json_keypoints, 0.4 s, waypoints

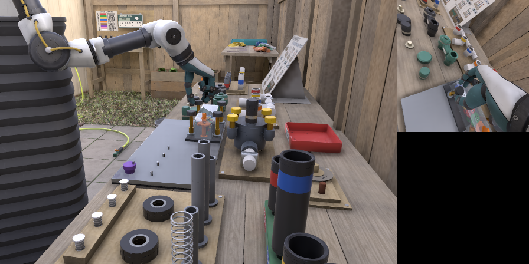R 502 -287 97, 0 0 -100, 99 15 0, 29, tips 15 25 125, 24 69 126, 6 69 125, -10 40 66, -21 39 60. Base. Camera 127 -1180 326, 36 87 -33, 92 -38 0
{"arm": {"points": [502.0, -287.5, 217.4, 477.6, -290.9, 97.4, 526.0, -283.8, 97.3], "thumb": [14.8, 24.9, 124.6], "index": [23.6, 68.7, 125.6], "middle": [6.2, 68.8, 124.9], "ring": [-9.5, 39.8, 66.3], "little": [-20.9, 38.6, 59.6]}, "base": [0.0, 0.0, 0.000]}

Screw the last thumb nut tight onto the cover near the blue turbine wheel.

{"arm": {"points": [500.3, -286.9, 215.4, 476.4, -297.3, 95.4, 523.6, -275.8, 95.3], "thumb": [14.8, 23.3, 124.6], "index": [23.9, 70.0, 125.5], "middle": [6.2, 70.3, 124.9], "ring": [-9.6, 39.9, 66.4], "little": [-20.8, 39.1, 59.1]}, "base": [0.0, -0.2, 0.000]}
